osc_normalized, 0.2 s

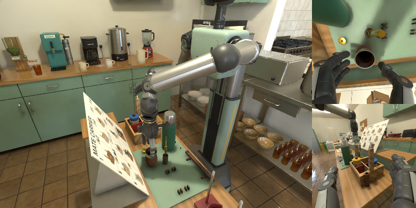R 448 -198 188, 50 87 -3, 87 -50 -1, 126, tips 0 -75 145, 23 74 147, 0 74 147, -23 74 147. L 617 259 120, 0 0 -100, 22 98 0, 69, tips 0 44 145, 23 -42 146, 0 -42 147, -23 -43 146. Base. Camera 851 810 682, -38 -79 -48, -90 43 0

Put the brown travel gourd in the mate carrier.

[0.000, 0.000, 0.000, 0.000, 0.000, 0.000, -1.00, 0.000, 0.000, 0.000, 0.000, 0.000, 0.000, 0.000, 0.000, 0.000, 0.000, 0.000, 0.000, -0.006, 0.003, -0.088, 0.000, 0.000, 0.000, -0.10, 0.000, 0.000, 0.000, 0.000, 0.000, 0.000, 0.000, 0.000, 0.000, 0.000, 0.000, 0.000, 0.000, 0.000, 0.000]
